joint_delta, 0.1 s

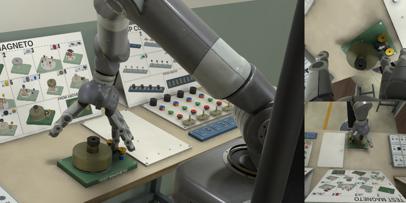R joints -50 49 -60 116 53 62 61, 570 51 86, 11 14 -98, -61 -77 -18, 152, tips 0 -93 176, 30 125 157, 0 83 181, -30 124 157. Torso joints 789. Camera -412 871 778, 62 -68 -40, -70 -71 11

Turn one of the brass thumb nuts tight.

R500500501500500500499500t500501500i500500500m500507497r500499501
